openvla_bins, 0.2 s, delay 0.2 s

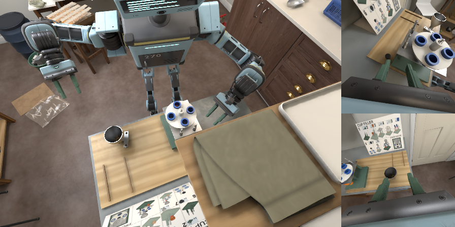R -410 -84 681, 31 91 27, -91 36 -19, 50. L 199 26 794, -58 70 43, -58 -72 39, 43. Base. Camera 900, 0 -46 -89

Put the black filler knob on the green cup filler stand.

128 128 128 128 128 128 116 118 158 140 128 136 144 99 128 128 128
